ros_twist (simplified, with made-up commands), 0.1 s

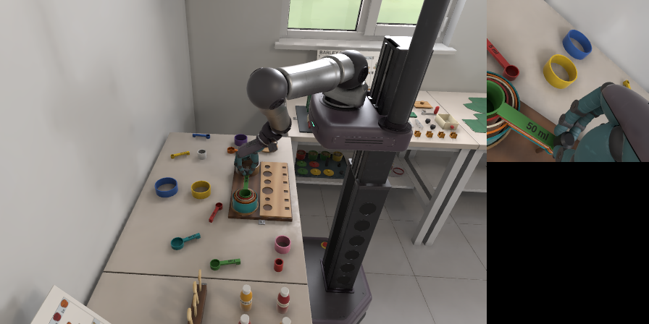R 363 1 97, 0 0 -100, 100 0 0, 9, tips 15 33 124, 24 55 125, 5 59 124, -10 43 56, -22 42 51. Base. Camera 348 966 845, 2 -81 -59, -100 -4 2

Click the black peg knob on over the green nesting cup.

twist: {linear: {x: 0.000, y: 0.000, z: 0.022}, angular: {x: 0.00, y: 0.00, z: 0.00}}
gripper: {position: 0.000}
thumb: {thumb_x: 0.000, thumb_y: 0.000, thumb_z: 0.000}
index: {index_x: 0.000, index_y: 0.000, index_z: 0.000}
middle: {middle_x: 0.000, middle_y: 0.000, middle_z: 0.000}
ring: {ring_x: 0.000, ring_y: 0.000, ring_z: 0.000}
little: {little_x: 0.000, little_y: 0.000, little_z: 0.000}
cmd_vel: {linear: {x: 0.000, y: 0.000}, angular: {z: 0.00}}
